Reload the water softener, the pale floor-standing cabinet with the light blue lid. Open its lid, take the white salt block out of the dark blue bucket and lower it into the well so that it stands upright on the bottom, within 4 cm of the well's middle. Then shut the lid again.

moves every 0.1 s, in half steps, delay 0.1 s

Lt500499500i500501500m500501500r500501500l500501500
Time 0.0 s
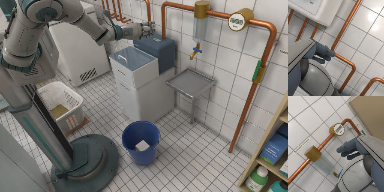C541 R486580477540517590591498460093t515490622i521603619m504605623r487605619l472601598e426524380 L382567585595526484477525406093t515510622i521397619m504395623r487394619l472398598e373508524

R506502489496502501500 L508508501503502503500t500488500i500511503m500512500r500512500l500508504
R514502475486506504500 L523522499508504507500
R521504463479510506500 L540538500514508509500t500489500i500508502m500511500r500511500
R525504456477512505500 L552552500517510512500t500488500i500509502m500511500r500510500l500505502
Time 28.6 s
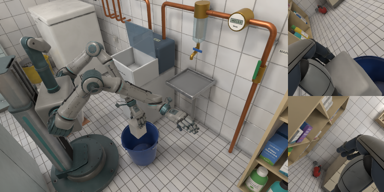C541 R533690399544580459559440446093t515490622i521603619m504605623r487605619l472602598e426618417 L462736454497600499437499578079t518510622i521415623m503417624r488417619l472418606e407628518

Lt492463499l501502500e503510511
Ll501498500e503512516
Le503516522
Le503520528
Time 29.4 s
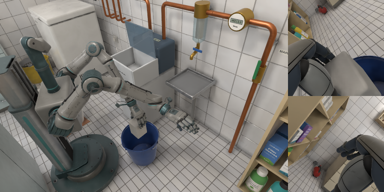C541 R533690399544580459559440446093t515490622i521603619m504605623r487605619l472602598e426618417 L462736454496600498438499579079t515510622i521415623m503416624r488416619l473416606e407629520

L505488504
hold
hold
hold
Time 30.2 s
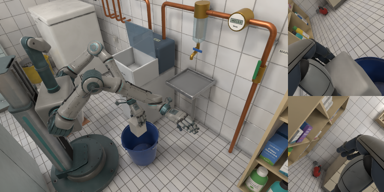C541 R533690399544580459559440446093t515490622i521603619m504605623r487605619l472602598e426618417 L462730456497600498437500578079t517510622i521415623m503416624r487417620l472417606e404631529

L499420516502498501500
L498406518t497462499m501518496r500505499
L499394521
L501388523500498500500t495462499l500502500e458486539
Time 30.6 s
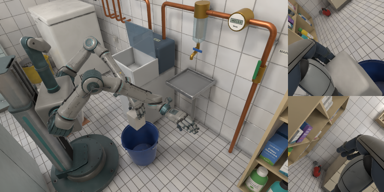C541 R533690399544580459559440446093t515490622i521603619m504605623r487605619l472602598e426618417 L462713460497600498436500577079t519510622i521415623m504417624r487417619l473418606e396627537

L500382525
L498380525502498501500
L498380525502498501500t494463499r501506500l500497499
L498382525l501506502
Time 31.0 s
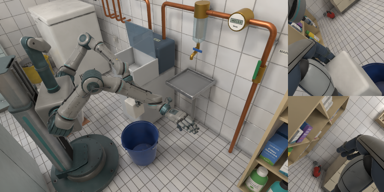C541 R533690399544580459559440446093t515490622i521603619m504605623r487605619l472602598e426618417 L462690465498600498435500576079t518510622i521415623m504416624r487417619l473417606e387623543

L500384525502498501500t494463499l500503501e471488512
L500382527502496501500r500506500l499497499e475488506
L500384532499494502500l500501500e472482503
L500388538500494500500
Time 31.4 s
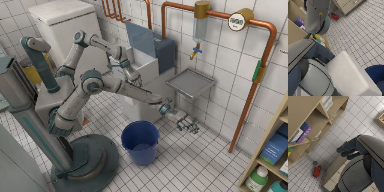C541 R533690399544580459559440446093t515490622i521603619m504605623r487605619l472602598e426618417 L462667471497600498433500574079t517510622i521415623m504416624r488416620l473416606e380620546

L499394548502494501500t495463499r500506500l500502500
L497398560502490501500l500499500
L497410573500486500500l500497499
L498422583500484500500
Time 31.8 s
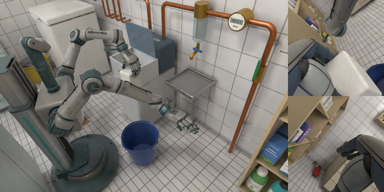C541 R533690399544580459559440446093t515490622i521603619m504605623r487605619l472602598e426618417 L461647484498600498428500569079t516510622i521415623m504416624r488416620l473415606e374617547

L497436594502482501500r501505499l500501500
L497450600502482501500e472510520
L496464604502480501500
L497478606501478503500r500506500l499498500
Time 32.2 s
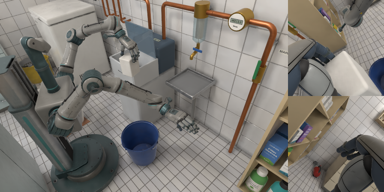C541 R533690399544580459559440446093t515490622i521603619m504605623r487605619l472602598e426618417 L461638506498600497419500559079t516510622i521415623m504416624r488416619l473415605e367619552

L495486606502478501500
L495494606502478501500
L494498608502478501500
L495500606502478501500t497463499l500502500
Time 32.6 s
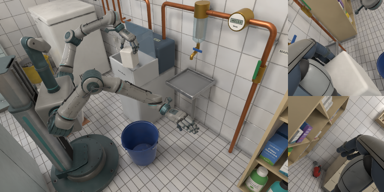C541 R533690399544580459559440446093t515490622i521603619m504605623r487605619l472602598e426618417 L460639530498600497410500544079t515510622i521415623m504416624r488416619l472413605e361623557

L496500604502478501500e486522518
L496498604502478501500
L495504606502478501500l500496499
L495512599502478501500
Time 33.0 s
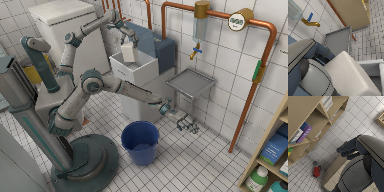C541 R533690399544580459559440446093t515490622i521603619m504605623r487605619l472602598e426618417 L459642553499600496404500529079t515510622i521415623m504416624r488416619l472414605e358628561

L497538581502482501500
L497566554502488501500t498463500
L498586527
L498592506e479550525
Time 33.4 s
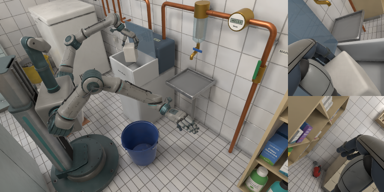C541 R533690399544580459559440446093t515490622i521603619m504605623r487605619l472602598e426618417 L458657567499600496402499519079t515510622i521415623m504416624r488416619l472411604e354635566

L497588495t502463500e482548522
L497580495e485536514
L499566496e489526509
L499554496e489522507
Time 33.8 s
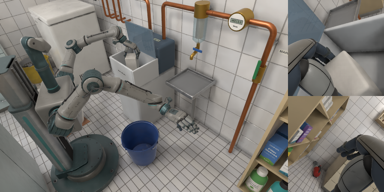C541 R533690399544580459559440446093t515490622i521603619m504605623r487605619l472602598e426618417 L459678567499600497402499519079t518510622i521415623m504416624r488417620l472411604e351645570

L499538497e494514504
L499526497e497510503
L499518497e497506501
L499516497e497506501
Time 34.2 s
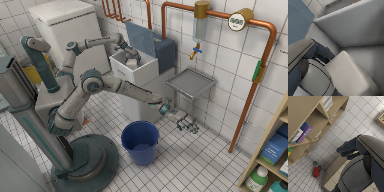C541 R533690399544580459559440446093t515490622i521603619m504605623r487605619l472602598e426618417 L459688567499600497402499519079t518510622i521415623m504416624r488417620l472411604e350648571

L499504497e498500499
Le498498499
hold
hold
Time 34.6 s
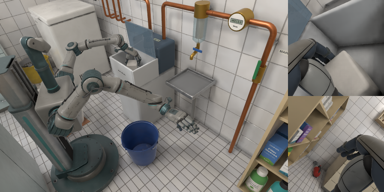C541 R533690399544580459559440446093t515490622i521603619m504605623r487605619l472602598e426618417 L459688566499600497402500519079t519510622i521415623m504416624r488417619l472411604e350649571

L496508501t500473502i499521499m500514498r500504500
Lt499490501i500507500m500505499r500501500
Lt500501499i500499500m500499500r500499500l500499500
L493508502t500504498i500497500m500497500r500497500l500497499
Lt499506497i500497500m500496500r500496500l500496498
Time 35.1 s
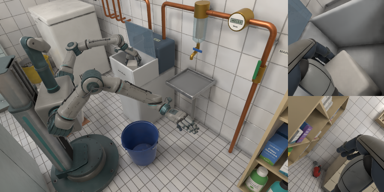C541 R533690399544580459559440446093t515490622i521603619m504605623r487605619l472602598e426618417 L459688566499600497402500519083t520510622i521411622m504414624r488415619l472410604e350649571

Lt498513495i500480494m500473496r500481499l499484491
Lt498513494i500477490m500472494r500476496l500484491
Lt499508496i500480491m500479495
Lt497499499i500490495m500494497r500488496l500494496
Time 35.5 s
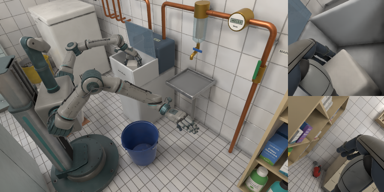C541 R533690399544580459559440446093t515490622i521603619m504605623r487605619l472602598e426618417 L458689567499600497402500519093t518524616i521390616m504389620r488395618l472395596e350649571

Lt499494502i500499498
Lt500494502i500501500
Lt499497501i500504501
hold
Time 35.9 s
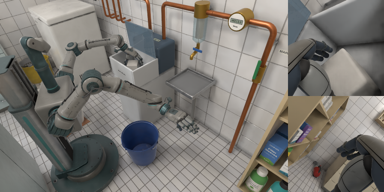C541 R533690399544580459559440446093t515490622i521603619m504605623r487605619l472602598e426618417 L458689567499600497402499519093t516519617i521386614m504386618r488387615l472391593e350649571

L499500502
hold
L498498499
L498498499
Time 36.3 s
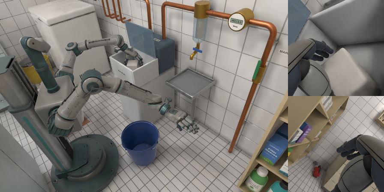C541 R533690399544580459559440446093t515490622i521603619m504605623r487605619l472602598e426618417 L458689567498600497402499519093t515519617i521389614m504386618r488387615l472391593e349649571

hold
L497496501
L498476499
L500452500
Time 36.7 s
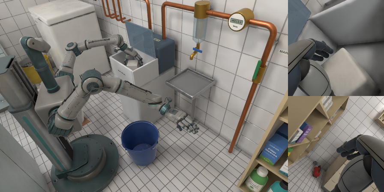C541 R533690399544580459559440446093t515490622i521603619m504605623r487605619l472602598e426618417 L457687567499600497402499519093t515519617i521389614m504386618r488387615l472391593e349649571

L499426502501498498500
L496410505499498496500t500498501m500501500r500501501l500501501
L488402511499494491500t500495502i500502501m500502501
L479402518498490487500t500499501m500503502r500502501l500502501
